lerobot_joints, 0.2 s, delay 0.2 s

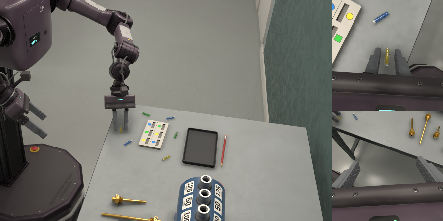R joints 63 136 -60 139 -36 21 -100, 369 -399 210, 65 22 -73, 51 -83 20, 110. L joints 65 16 -73 88 -67 -24 -96, 508 -101 18, 22 -44 -87, -89 -46 0, 26. Torso joints 642. Camera 989 -1344 1117, -20 77 -60, 95 30 8
{"right_j1.pos": 63.5, "right_j2.pos": 136.2, "right_j3.pos": -60.2, "right_j4.pos": 138.7, "right_j5.pos": -36.2, "right_j6.pos": 21.0, "right_j7.pos": -100.1, "right_grip.pos": 100, "left_j1.pos": 65.3, "left_j2.pos": 16.4, "left_j3.pos": -72.7, "left_j4.pos": 88.3, "left_j5.pos": -66.5, "left_j6.pos": -24.2, "left_j7.pos": -95.8, "left_grip.pos": 24, "t1.pos": 642.0}

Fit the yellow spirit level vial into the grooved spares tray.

{"right_j1.pos": 63.5, "right_j2.pos": 136.2, "right_j3.pos": -60.2, "right_j4.pos": 138.7, "right_j5.pos": -36.2, "right_j6.pos": 21.0, "right_j7.pos": -100.1, "right_grip.pos": 100, "left_j1.pos": 65.2, "left_j2.pos": 16.5, "left_j3.pos": -72.6, "left_j4.pos": 88.3, "left_j5.pos": -66.4, "left_j6.pos": -24.1, "left_j7.pos": -95.9, "left_grip.pos": 7, "t1.pos": 642.0}
